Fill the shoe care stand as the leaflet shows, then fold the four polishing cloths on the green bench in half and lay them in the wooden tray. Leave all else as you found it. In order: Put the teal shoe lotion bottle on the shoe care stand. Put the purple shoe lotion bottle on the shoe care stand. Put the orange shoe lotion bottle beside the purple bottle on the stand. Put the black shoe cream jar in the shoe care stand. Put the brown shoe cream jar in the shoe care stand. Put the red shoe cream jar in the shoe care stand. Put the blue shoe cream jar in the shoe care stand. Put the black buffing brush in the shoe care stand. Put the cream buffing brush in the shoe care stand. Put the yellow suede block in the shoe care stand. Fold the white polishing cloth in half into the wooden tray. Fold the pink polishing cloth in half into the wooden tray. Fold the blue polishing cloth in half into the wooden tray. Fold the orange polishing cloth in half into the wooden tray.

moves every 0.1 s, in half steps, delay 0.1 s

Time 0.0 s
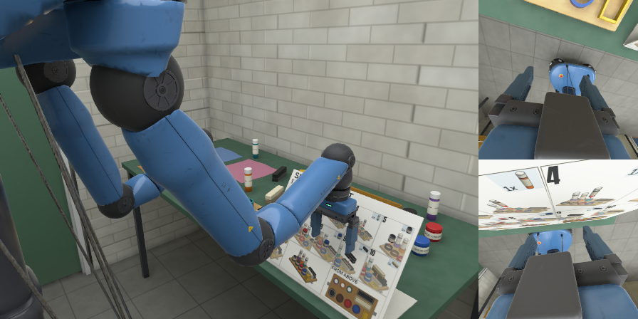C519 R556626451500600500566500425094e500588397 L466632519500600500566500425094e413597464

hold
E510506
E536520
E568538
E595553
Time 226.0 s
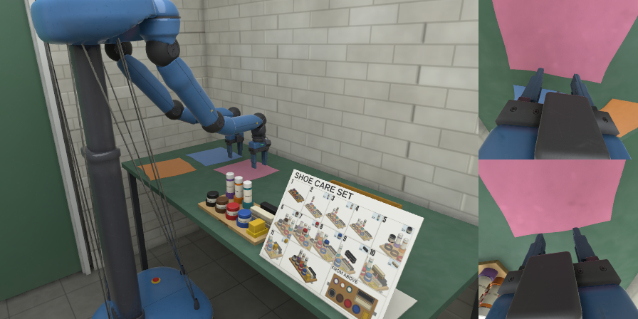C519 R520652665500600499580500561057e469580605 L489653705500600500420500439056e417580672

hold
L500500500
hold
hold
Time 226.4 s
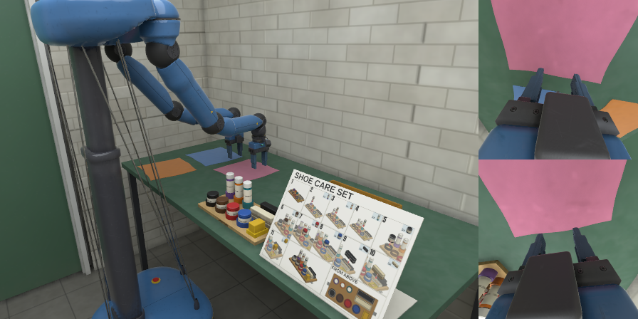C519 R520652665500600500580500561057e469580605 L489653705500600500420500439056e417580672

R499508501 L499508501
R497518503 L497518500
R497530503 L496528502
R499538507500498500500 L496536504500498500500
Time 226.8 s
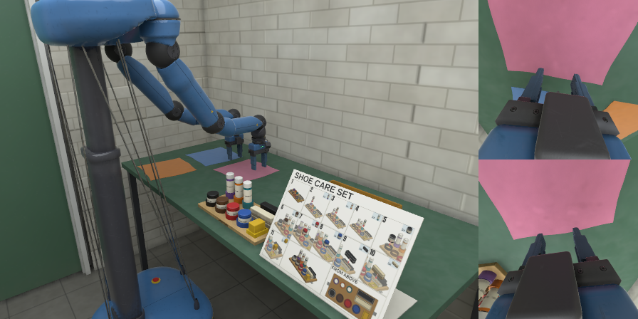C519 R519656665500600500580500561057e469579606 L488656706500600500420500439056e418579672

R499536507 L496536504
R499528504 L497526503
R499518501 L499518501
R499512501 L497512500
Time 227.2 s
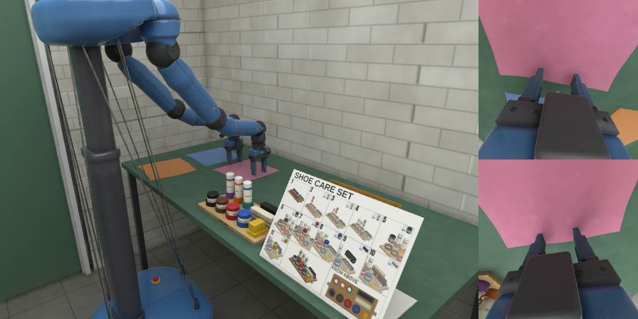C519 R519663666500600499579500561057e471576609 L488663706500600499421500439056e420577674

R499508501 L499508499
R500506500 L500508500
R499508499 L500506500
R500508500 L500506500
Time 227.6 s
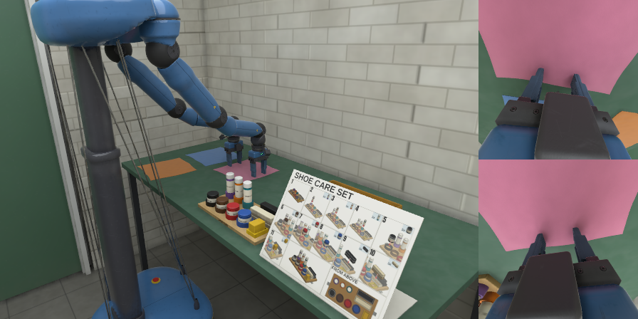C519 R519665666500600499579500561057e472574610 L488665706500600500421500439056e421577674

R500506500 L500506500
hold
hold
hold
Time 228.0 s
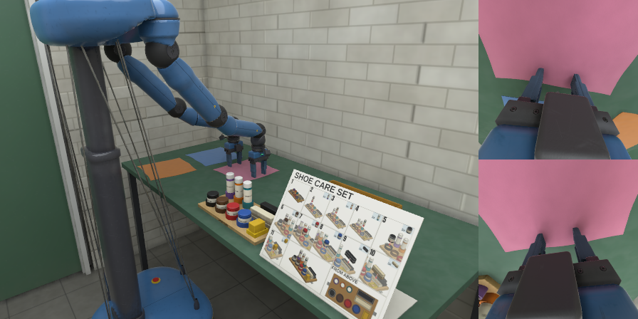C519 R519665666501600500579500561057e473574610 L488665706500600500421500439056e421576674

R500506500501500501500 L500504500
hold
R500508500500500500493 L500504500500500500493
hold
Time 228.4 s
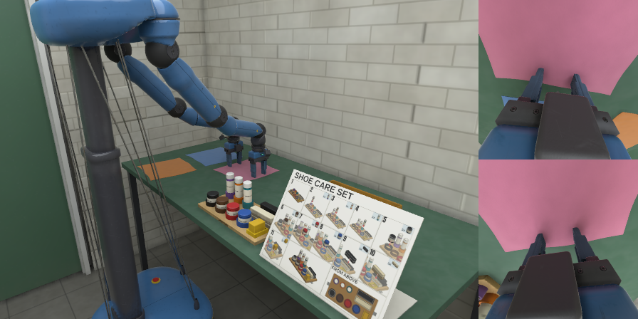C519 R519665666500600500579500561057e473574610 L488665706500600500421500439056e421576674

hold
R500508500501500501504 L501504501500500500504
L501504501
hold
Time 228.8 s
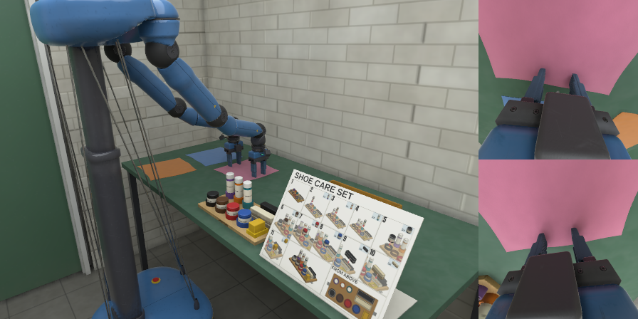C519 R519665666500600500579500561051e473574610 L488665706500600500421500439050e421576674

hold
R499508499500500500495 L501504501500500500495
hold
hold
hold
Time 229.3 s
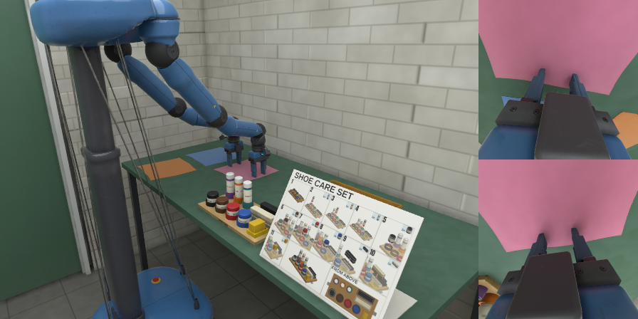C519 R519665666500600500579500561047e473574610 L488665706500600500421500439050e421576674

hold
hold
R500508500500500500494 L500504500500500500495
hold
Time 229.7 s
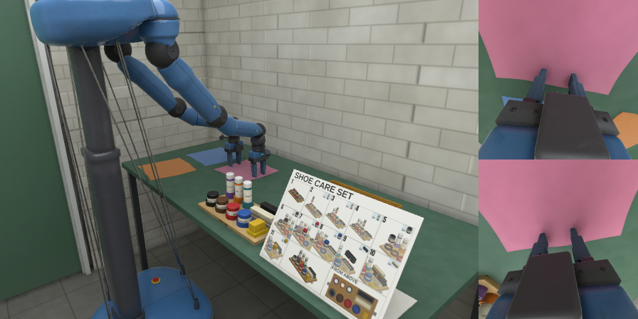C519 R519665666500600500579500561042e473574610 L488665706500600500421500439041e421576674

hold
R501508499501500501494 L501504501500500500495
hold
hold
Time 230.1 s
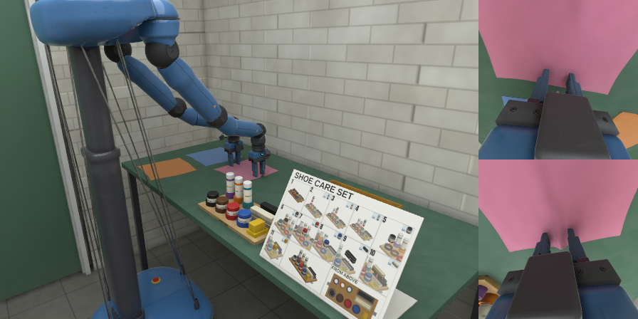C519 R519665667500600500579500561037e473574610 L488665706500600500421500439037e421576674

R499508499500500500494 L501504501500500500495
hold
R499508499500500500495 L500504500500500500494
hold
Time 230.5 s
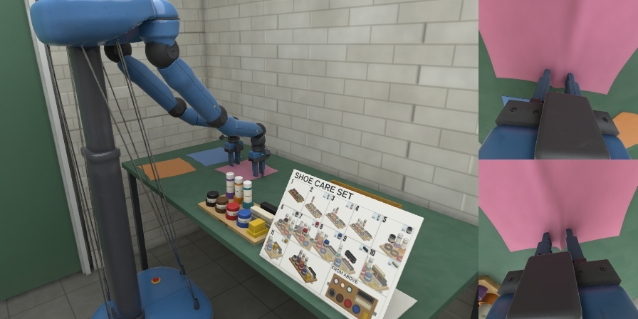C519 R519665667500600500579500561028e472574610 L488665706500600500421500439027e421576674

hold
R501508499499500501494 L500504500500500500496
hold
hold
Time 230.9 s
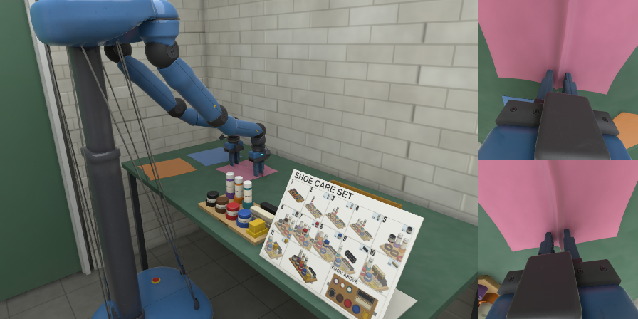C519 R519665667500600499579500561023e473573611 L488665706500600500421501439023e421576674

R500508497500500500495 L500504500499500501494
hold
hold
R499508499500500500494 L500504500500500500495
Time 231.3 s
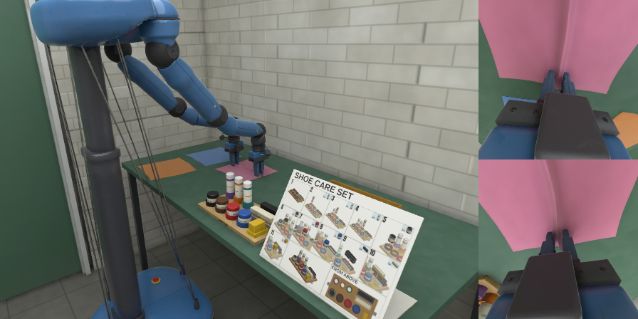C519 R519665667500600500579500561019e473574611 L488665706500600500421500439017e421576674

hold
R499508499501500501493 L499506499500500500494
hold
L497504500499500501503
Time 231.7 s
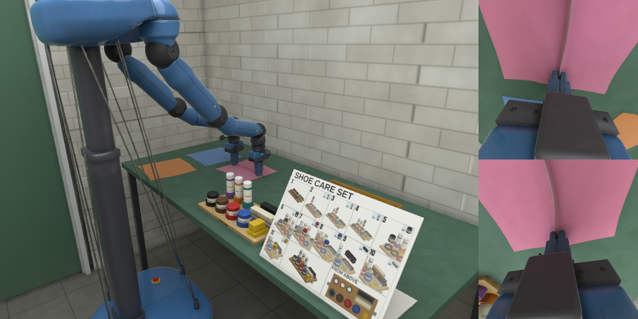C519 R519665667500600500579500561005e473574610 L488665706501600500421501439004e421576674

R500508497
hold
hold
R501500501500500500506 L501500501
hold
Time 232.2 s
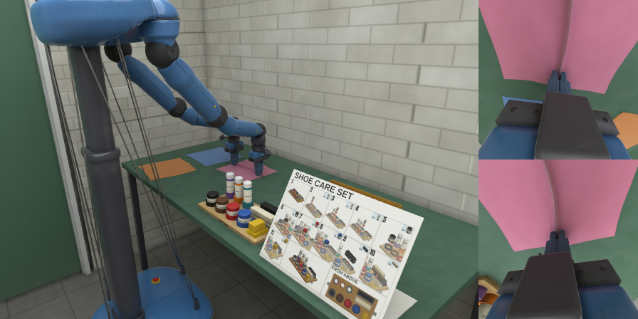C519 R519665667500600500579500561005e473574610 L488665706500600500421500439005e421576675

R500502500500500500504
hold
hold
hold
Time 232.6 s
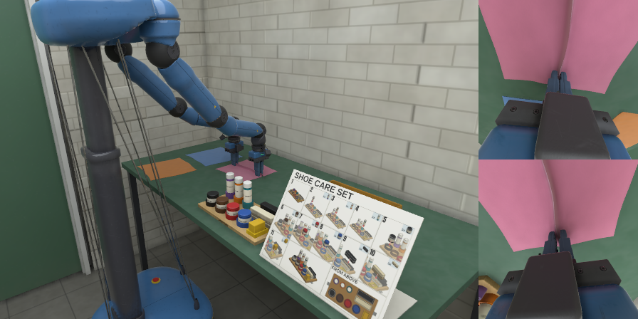C519 R519665667500600500579500561011e473574610 L488665706500600500421500439005e422576675

L500502500500500500495
R500502500500500500495
hold
hold
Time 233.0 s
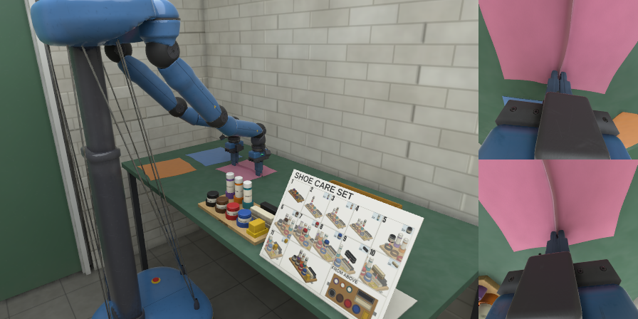C519 R519665667500600500579500561003e473574610 L488665706500600500421500439005e422576675

hold
hold
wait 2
R500492500 L500492500
R500482500 L500482500
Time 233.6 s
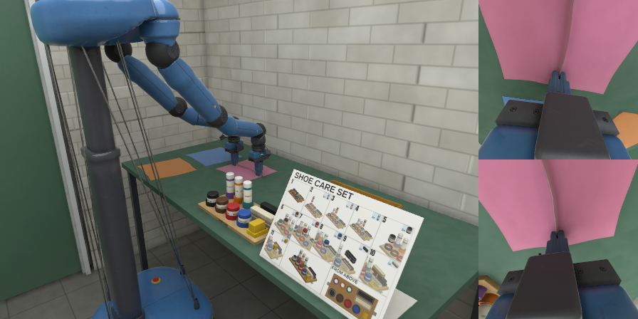C519 R519665667500600500579500561003e473574610 L488665706500600500421500439002e422576675

R500472500 L500472500
R500464500 L499464499
R499462499 L499460499
R499462499 L499462499
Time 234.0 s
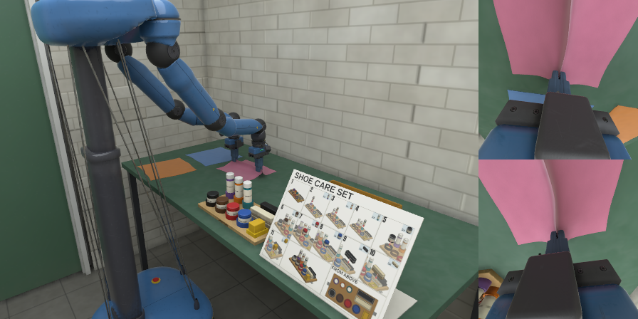C519 R519658667500600500579500561003e470577608 L488658706500600500421500439002e419578673

R500462500 L500462500
R500464500 L500462500500500500500
R500464500 L500462500
R500462500 L500462500
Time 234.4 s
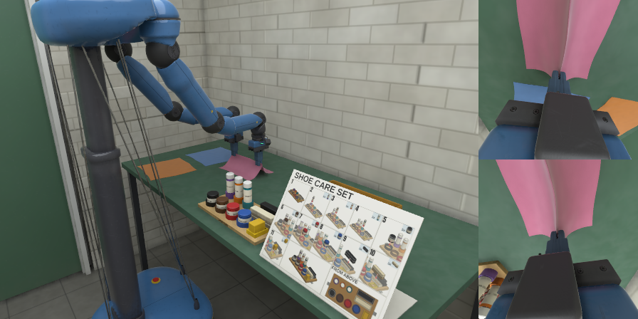C519 R519649667500600500579499561003e469579605 L488649706500600500421500439002e416580672

R500462500 L500462500
R500462500 L500462500
R500462500 L500462500
R500462500 L500462500
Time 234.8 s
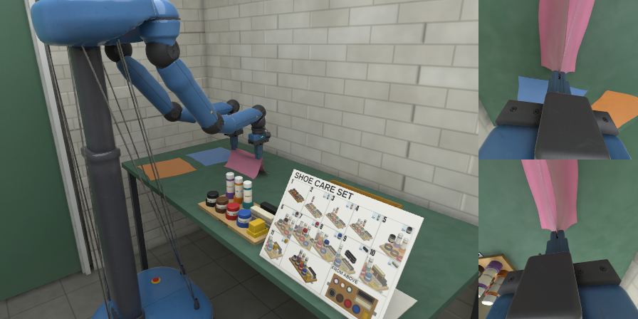C519 R519640667500600500579499561003e468580605 L488640706500600500421500439002e416581672

R501464501 L501462501
R506464503 L506464505
R514466508501500499500 L516466512503500497500
R523468516504500496500 L526468516504500496500
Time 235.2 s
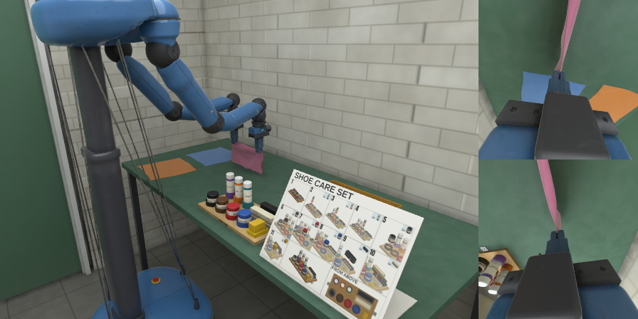C519 R521633668501600501579499561003e469578606 L490632708501600500421501439002e418579673

R533474523505500494500 L535476522505500494500
R540482524505500491500 L540482527507500493500
R543484527505502491500 L542484528507500490500
R542484528507502493500 L542484528507502490500
